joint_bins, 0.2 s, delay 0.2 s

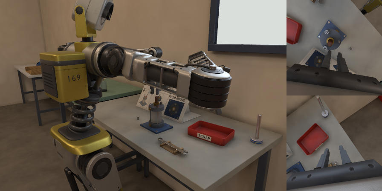R joints -12 82 13 135 -117 87 68, 362 -375 199, 37 -18 -91, -44 -90 0, 32. L joints 86 17 -86 95 -93 94 -81, 418 11 189, 0 0 -100, -35 94 0, 20. Torso joints 466. Base. Camera -364 -765 473, 64 72 -26, 74 -67 -2

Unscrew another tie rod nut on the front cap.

128 128 128 128 128 128 128 75 123 123 123 121 123 122 101 47 128 128 128 128
